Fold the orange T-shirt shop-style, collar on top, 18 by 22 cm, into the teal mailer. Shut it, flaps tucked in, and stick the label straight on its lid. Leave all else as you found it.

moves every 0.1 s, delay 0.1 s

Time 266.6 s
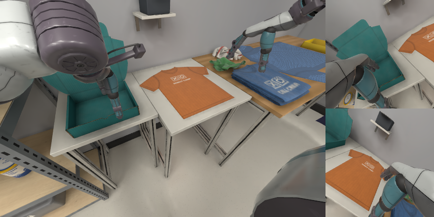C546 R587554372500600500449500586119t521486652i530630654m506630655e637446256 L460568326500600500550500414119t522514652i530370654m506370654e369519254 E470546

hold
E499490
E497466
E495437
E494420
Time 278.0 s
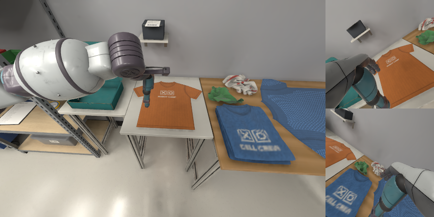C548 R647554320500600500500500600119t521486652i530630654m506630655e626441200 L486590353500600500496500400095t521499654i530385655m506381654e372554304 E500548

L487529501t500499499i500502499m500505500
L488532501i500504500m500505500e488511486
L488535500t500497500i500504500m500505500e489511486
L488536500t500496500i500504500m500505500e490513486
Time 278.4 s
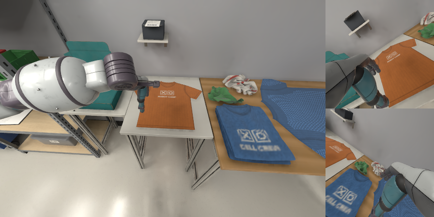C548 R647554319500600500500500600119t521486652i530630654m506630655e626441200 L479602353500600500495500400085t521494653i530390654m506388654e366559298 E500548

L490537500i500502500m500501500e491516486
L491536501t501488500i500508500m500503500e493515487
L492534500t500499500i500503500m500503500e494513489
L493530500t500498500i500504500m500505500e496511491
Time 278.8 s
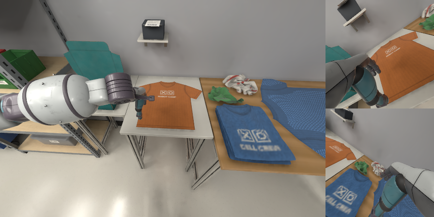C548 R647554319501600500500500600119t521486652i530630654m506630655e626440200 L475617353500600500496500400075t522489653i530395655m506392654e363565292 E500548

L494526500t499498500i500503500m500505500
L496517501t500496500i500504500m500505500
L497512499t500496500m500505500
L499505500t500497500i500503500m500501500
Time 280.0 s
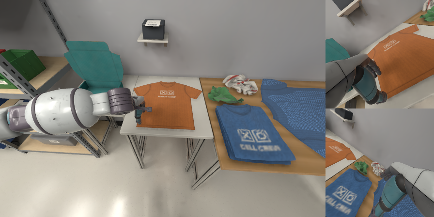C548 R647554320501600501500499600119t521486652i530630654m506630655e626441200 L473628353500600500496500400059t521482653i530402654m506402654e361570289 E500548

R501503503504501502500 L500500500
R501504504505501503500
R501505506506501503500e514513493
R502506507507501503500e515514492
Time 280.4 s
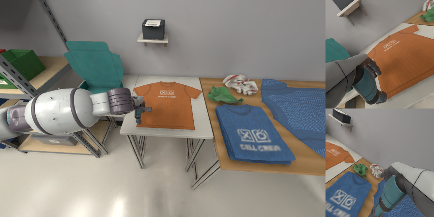C548 R648556321497600507502493600119t521486652i530630654m506630655e630444197 L473628353500600500496500400059t521482653i530402654m506402654e361570288 E500548

R502507507508502504500e517517492
R502507508508503504500
R502508509509503504500
R501510510509503505500
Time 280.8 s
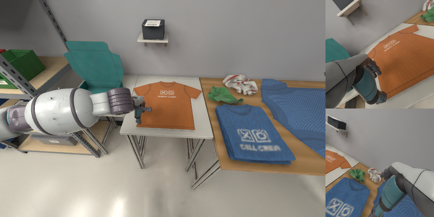C548 R648558325492598518506483598119t521486652i530630654m506630655e636451194 L472628353500600500496500400059t521482653i530402654m506402654e361570288 E500548

R501511511510503505500
R501511512510504505500
R499512514510505505500
R498514515509505505500
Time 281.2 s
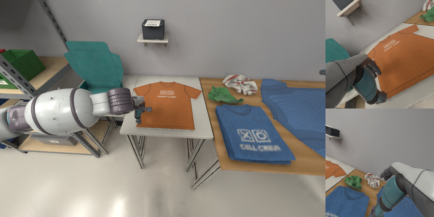C548 R648562331486594532512470595119t521486652i530630654m506630655e647463190 L472628353500600500496500400059t521482653i530402654m506402654e361570288 E500548

R496515516509505505500
R495516516509506506500e526542498
R493517517508506506500e526546500
R491520517506506505500e524547504
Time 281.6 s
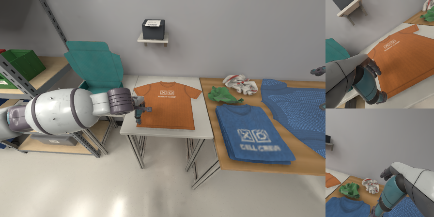C549 R646569338482588544523460589119t521486652i530630654m506630655e657478189 L473629353500600500496500400059t521482653i530402654m506402654e361570288 E500548

R488521518505506505500e522546508
R484521519505506505500e521548510
R481522520503506505500e519547515
R478523520502506505500e517547519
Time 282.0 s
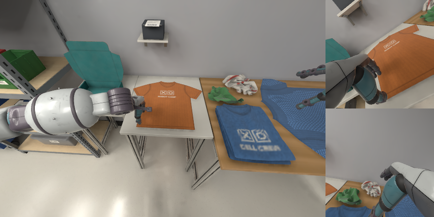C548 R641577345479583552533456583119t521486652i530630654m506630655e666497192 L472628353500600500496500400059t521482653i530402654m506402654e361570288 E500548

R475523520500505505500e515546522
R471523520499505504500e513545526
R468524520498504504500e511544528
R464523519497503504500e508542532
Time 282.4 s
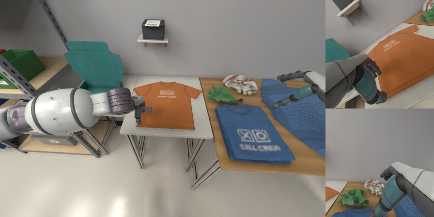C548 R630586354477582553542459581119t521486652i530630654m506630655e672516201 L472628353500600500496500400059t521482653i530402654m506402654e361570289 E500548

R460521517496502503500e505539536
R457520515494501502500e503536538
R454519514493499501500
R452518512493498500500
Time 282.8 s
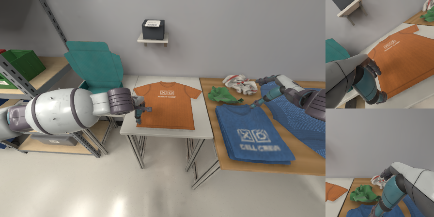C548 R613595360475584548546467582119t521486652i530630654m506630655e675532215 L472628353500600500496500400059t521482653i530402654m506402654e361570289 E500548

R451514510493497499500
R451513506492497498500e494523543
R450512504492496498500e492518544
R448509502492494497500e490515545
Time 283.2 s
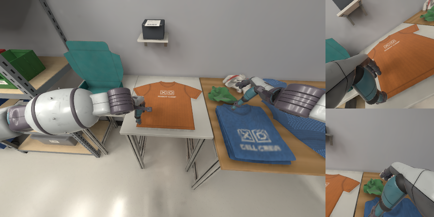C549 R594602363474589538542475587119t521486652i530630654m506630655e674544231 L472628353500600500496500400059t521482653i530402654m506402654e361570288 E500548

R448509499491493496500e488514545
R454507497491493495500e487510542
R456505495492493494500e486508541
R459503493493493494500e485505539
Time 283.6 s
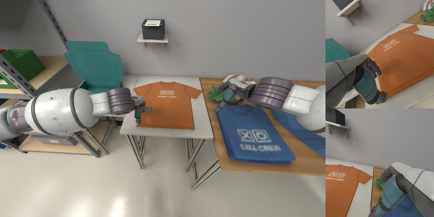C549 R574605362477594524532484593119t521486652i530630654m506630654e669549249 L472628353500600500496500400059t521482653i530402654m506402654e361570288 E500548

R462502492493493494500e485504536
R466502491493493493500e486500534
R469500491494493493500e485499532
R472501490494493493500e485497530
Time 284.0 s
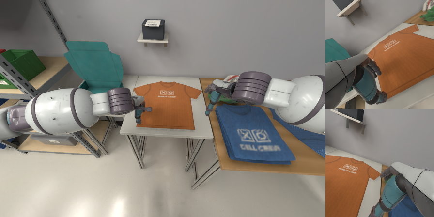C548 R559606358484598514522490597119t521486652i530630654m506630654e663551265 L472628353500600500496500400059t521482653i530402654m506402654e361570288 E500548

R475500490495493494500
R479499491495494494500
R482499491496495494500e488497521
R484499492496495494500e488495520
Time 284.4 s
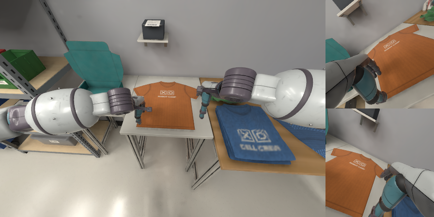C548 R549607354492600505512496599119t521486652i530630654m506630654e657551275 L472628353500600500496500400059t521482653i530402654m506402654e361570289 E500548

R487499493497496495500e490495516
R489499494497496496500e492496513
R492499495498497497500
R494500496498498498500
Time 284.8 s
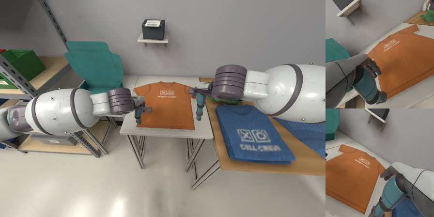C548 R544606351498600501506499600119t521486652i530630654m506630654e653549282 L473629353500600500496500400059t521482653i530402654m506402654e361570288 E500548

R496499498499499499500
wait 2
Lt500499500
R500501500 Li500501500
R500502500t500505501i500497501m500498500 Lm500501500
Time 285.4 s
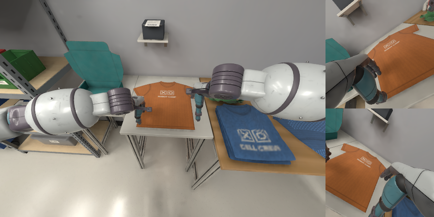C548 R543606350500600500505500600119t521486652i530630654m506630654e652549285 L472629353500600500496500400059t521482653i530402654m506402654e361570288 E500548

R500503499t500501500i500499500m500499500 L500501500t500497500i500502500
R500504499t500503501i500496501m500495500 Lt500499500i500501500
R500506500t500505500i500495500m500495500 L500501500t500498500i500501500
R500508500t500508501i500494500m500494500 L500501500t500495499i500503500m500502500
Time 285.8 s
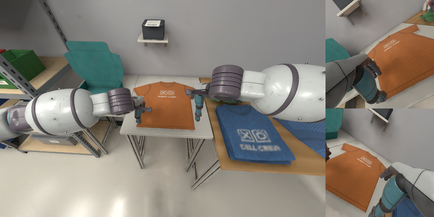C548 R543607350500600500505500600118t521489652i530627654m506628654e652549284 L472629353500600500496500400056t521480653i530404654m506403654e361570288 E500548

R499509500i500495500m500495500 L499502500t500500499i501500500m499500500
R499510500t500505500i500495500m500495500 L499502500t500497500i500502500m500502500
R499511500t500504500i500494500m500495500 L499502500t500501500
R499511499t500504500i500495500m500495500 L500502500t500499500m500501500
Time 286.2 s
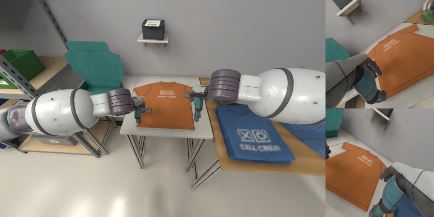C548 R543611350500600500505500600103t522497653i530619655m506621654e651551284 L472629353500600500496500400053t521478653i530405654m506404654e361570288 E500548

R499512499t500504500i500495500m500495500e499502501 L500503500t500493500i500505500m500502500
R500513500t500504500i500494500m500495500 L500503500t500499500i500502500m500503500
R500513500t500504500m500495500 L499503500t500498500m500501500
R500514500t500504500i500495500m500495500 L499502500t500502500m500501500
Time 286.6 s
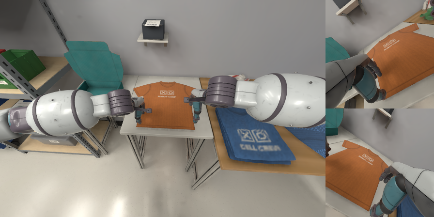C548 R542615350500600500505500600090t522502653i530612654m506615654e651552285 L472630353500600500496500400045t522473653i530409654m506406654e361571288 E500548

R499514500t500504500i500495500m500495500 L500503500t500500501i500501500
R499514500t500505500i500494500m500495500 L500503500t500496500i500503500m500502500
R499514500i500495500m500495500 L500503500t500499500i500501500m500502500
R499514500500500499500t500505500i500495500m500495500 L499503500t500497499i500502500
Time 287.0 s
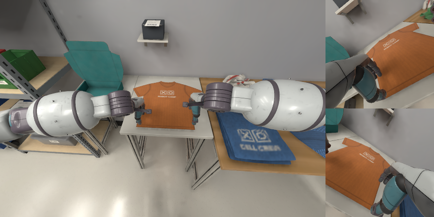C548 R542621350500600500505500600079t522507653i530605654m506608654e650555285 L472631353500600500496500400045t522474653i530409654m506408654e361571288 E500548

R499514499i500495500m500495500 L499504500t500501500i500500501m500502500
R500514499t500505500i500495500m500495500 L499504500i500501500
R500514499t500507500i500495500m500495500e501503499 L500504500t500499500m500501500
R500513500t500505500i500495500m500495500 L500503500t500495500i500504499m500501500
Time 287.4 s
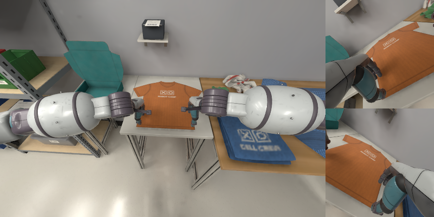C548 R542627349501600500505500600068t522512653i529599654m506602654e650559285 L472633353500600500496500400042t522473653i530410655m506410654e361572287 E500548

R499511501t500507500i500495500m500495500 L500503500t500501500i500501500m500499500
R499511500i500495500m500495500 L500504499t500498500i500503500m500501500
R499510500t500507500i500495500m500495500 L500504499t500501500i500500501
R500510499i500495500m500495500 L500504500t500499500i501500500m500501500
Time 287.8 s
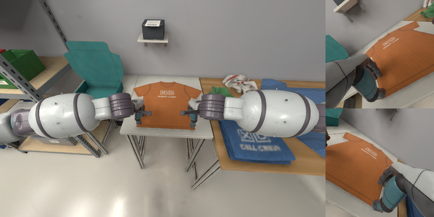C548 R542632350501600500505500600054t522520653i529593654m506596654e649560285 L472634353500600500496500400039t522471653i530413654m506410654e361572287 E500548

R500509499i500495500m500495500 L500503500t500494499i500503499m500502500
R500507500t499504500m500495500 L500503500t500499500i500501500m500502500
R500506501t499504500m500495500 L500504500t500498500i500502500m500501500
R500506500t500505500 L500504500t500503500i500499500m500501500
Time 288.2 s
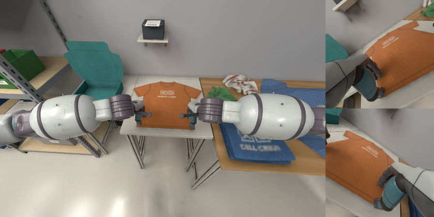C548 R542636349500600500505500600043t522525653i529587654m506590654e649562285 L472636353500600500496500400033t522468653i530415654m506413654e361573287 E500548

R500506500t500505499i500496500 L500505500t500502500i500499500
R500505500t501509498i500493499m500497499 L500505500e500498501
R500505500t500501500i501500500m499500500 L500505500
R500505500i500503500 L499504501
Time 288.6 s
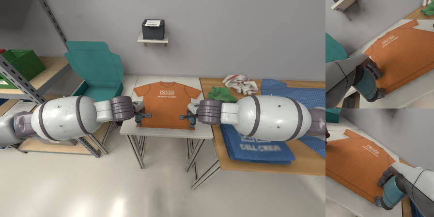C548 R542638349501600500505500600032t522532653i529583654m506586654e648564285 L472638353500600500496500400035t522470653i530414654m506413654e361574287 E500548

R500504500t499496501 L499505500
R500503500 L500505500
R500502500t500499500i500501500 L500504500
R500502500 Lt500500501
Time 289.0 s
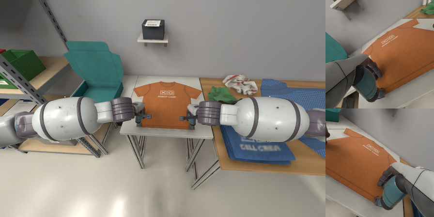C548 R542640349501600500505500600035t521530653i529586654m505586654e648564285 L472639353500600500496500400036t521470653i530414654m506413654e361574287 E500548

Rt500499500 L499505500t500501501
Lt500497500i500503500m500501500
Lt500495499i500504499m500502500
Lt500496500
Rt500498500 Lt500498500i500501500
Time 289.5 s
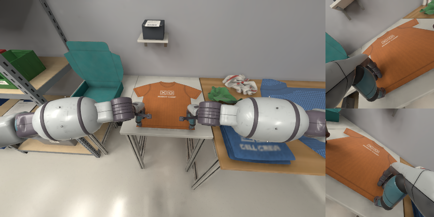C548 R542640349500600500505500600035t521531653i530586654m505586654e648565285 L472639354500600500496500400033t521469653i530416654m506414654e361574287 E500548

hold
Rt500500501m500499500 Lt500501500
R500502501t500502500 L500504501
Rt501507499i500497500m501498500 Li500499500
Rt501511498i500493499m501496499 Lt500501500i500498500
Rt501511498i500493499 Li500499500m500501500
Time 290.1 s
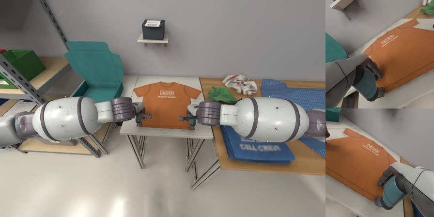C548 R542640349500600500505500600033t521532653i529585654m506585654e648565285 L472639354500600500496500400031t521468653i530417654m506415654e361574287 E500548

Ri500495499m500496499 L499503500t501498500i500501500
R500502501t500502500 Lt501494499i500504500m500501500
Rt499498500i500500501m500499500 Lt501489498i500506499m500502499
Rt499497501 Lt501488498i500507499m500504499
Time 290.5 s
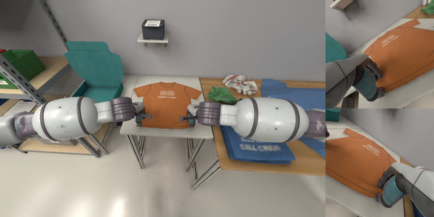C548 R542640350500600500505500600017t522542651i529579653m506581653e648565285 L472639353500600500496500400029t521466652i530418654m506416654e361574287 E500548

Rt499497501m500500501 Lt501489498i500507498m500504499
R500502500t500497501 L500502500i500505499m500503500
Rt500499500m500499500 Lt500497500m500502500
Rt500500501i501500500m500498500 Lt500501500m500502500
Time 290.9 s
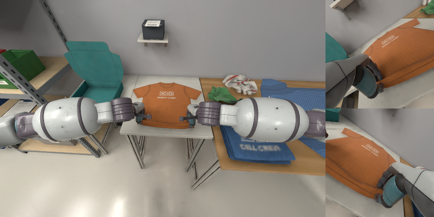C548 R542640350500600500505500600019t522540652i529578654m506580654e648565285 L472640353500600500496500400009t523453650i530426652m506421653e361574287 E500548

Rt500502500i500499500 Lt499500500i500502500m500502500
Rt500506499i500496499m500497500
Rt501512497i500492498m500495499 Lt500499500i500502500m500502500
Rt501513496i500491497m500495498 Lt500495499i500504499m500503500
Rt501513496i500492497m500495498 Lt501492498i500506498m500504499
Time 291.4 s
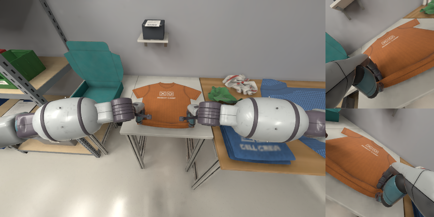C548 R542640350500600500505500600010t522545651i530575653m506577654e648565285 L472640353500600500496500400006t522453650i530428652m506424653e361574287 E500548

Rt501509497i500493498m500496499 Lt501489497i500507498m500504499
Rt501510496i500492498m500496499 Lt501488496i500509498m500504499
Rt501513495i500490497m500496499 Lt501488496i500510497m500504499
Rt502514495i499489497m500495499 Lt501486495i499512496m500504499
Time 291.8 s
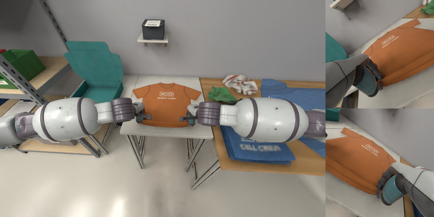C548 R542640350500600500505500600000t523552649i530571652m506572652e648565285 L472640353500600500496500400000t523448650i530430652m506428652e361574287 E500548

Rt502515494i499488496m500495499 Lm500504499
Rt502516494i499487496 Lt502485494i499513495m500504499
Rt502517493i500487495m500495498 Lt502484493i500514495m500504499
Ri500486495m500495498 Lt502483493
Rt502518493m500495498 Li500515495m500504499
Lt502482493
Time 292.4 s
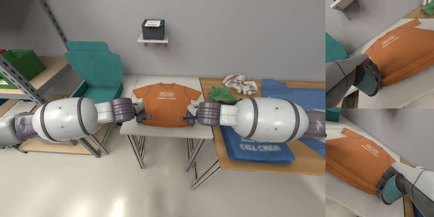C548 R542640350500600500505500600000t522553650i530570653m506568652e648565285 L472639353500600500496500400000t522448650i530431653m506432652e361574287 E500548

Rt502518493i499486495m501495499
Li499515494m500504498
Rt502518492i499485494 Lt502481492i499516494
Rt502519492i499484494m500495498
hold
Lm501505498
hold
Rt503520492i500484494
Lt502480492
R500499500m500495498e501496501 L500500500
R500496500e502494501 L500496500
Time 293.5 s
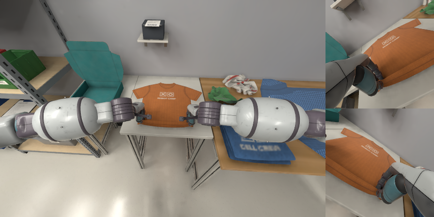C548 R542640350500600500505500600000t522553651i531570654m506566653e648565285 L472639353500600500496500400000t522448650i531431654m506433652e361574287 E500548

R500491500t502520492i498483493 L500491501i498517493
R500486500m500496498 L500486501m500505498
R500481500 L500482500
R500479500t504518492i500482493 L500480499t503480492
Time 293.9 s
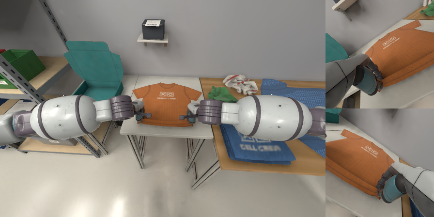C549 R542637349500600500505500600000t520556650i530570654m506563651e649562285 L472636353500600500496500400000t522447651i530431654m506433652e361573287 E500548

R500477499 L501477499
R500475499e503486501 L500474499e498487504
R500469499i498483493e503483502 L500469499m500506498e498483505
R499464498e503482502 L500464498i499518493
